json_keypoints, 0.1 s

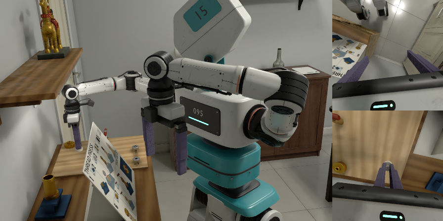R 362 -600 113, 0 0 -100, 45 89 0, 13. L 411 159 359, 0 0 -100, 0 100 0, 128. Base. Camera 892 840 810, -55 -76 -35, -80 60 -6
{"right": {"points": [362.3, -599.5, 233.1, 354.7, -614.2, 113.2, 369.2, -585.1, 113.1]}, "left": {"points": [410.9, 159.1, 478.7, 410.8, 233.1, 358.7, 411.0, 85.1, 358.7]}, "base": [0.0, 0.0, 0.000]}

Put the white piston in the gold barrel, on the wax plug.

{"right": {"points": [394.1, -561.4, 250.7, 389.4, -570.7, 130.7, 398.0, -552.7, 130.6]}, "left": {"points": [410.8, 159.4, 478.8, 410.7, 233.2, 358.7, 410.9, 85.2, 358.9]}, "base": [-0.2, 0.0, 0.000]}
